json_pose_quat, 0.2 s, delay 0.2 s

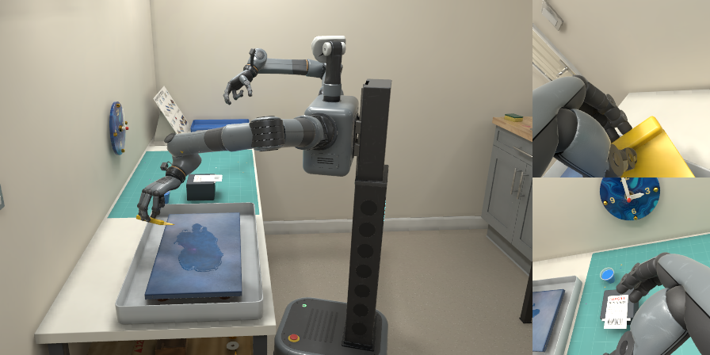R 457 -167 386, -32 72 -62, 94 17 -30, 78, tips 17 -1 123, 28 94 125, 6 94 125, -13 40 67. L 525 529 140, 12 34 -93, -28 -89 -35, 15, tips 17 -33 122, 25 -64 124, 6 -64 124, -13 -42 57. Base. Camera -167 1754 764, 24 -91 -34, -97 -26 0
{"right": {"position": [0.457, -0.167, 0.386], "rotation": [0.407, -0.625, -0.646, -0.161], "gripper": 0.078, "thumb": [0.017, -0.001, 0.123], "index": [0.028, 0.094, 0.125], "middle": [0.006, 0.094, 0.125], "ring": [-0.013, 0.040, 0.067]}, "left": {"position": [0.525, 0.529, 0.140], "rotation": [0.177, -0.972, 0.148, -0.033], "gripper": 0.015, "thumb": [0.017, -0.033, 0.122], "index": [0.025, -0.064, 0.124], "middle": [0.006, -0.064, 0.124], "ring": [-0.013, -0.042, 0.057]}, "base": [0.000, 0.000, 0.000]}

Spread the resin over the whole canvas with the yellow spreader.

{"right": {"position": [0.458, -0.167, 0.386], "thumb": [0.017, 0.000, 0.124]}, "left": {"position": [0.525, 0.530, 0.141], "gripper": 0.000, "thumb": [0.019, -0.049, 0.117], "index": [0.024, -0.055, 0.121], "middle": [0.006, -0.057, 0.121], "ring": [-0.013, -0.041, 0.058]}, "base": [0.001, 0.000, 0.211]}
